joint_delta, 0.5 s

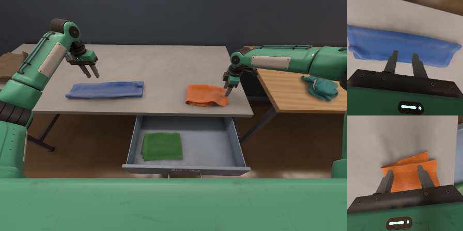R joints 98 39 -119 78 101 -67 -47, 691 -308 852, 1 0 -100, -99 14 -1, 55. L joints 66 44 -46 74 65 -109 19, 692 419 958, 0 0 -100, 0 100 0, 34. Torso joints 607. Base. Head 0 54. Camera 129 0 1388, 58 0 -82, 0 -100 0

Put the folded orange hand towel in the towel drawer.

R548575450716273632699500 L501499500499500499500500 T499 B500500500
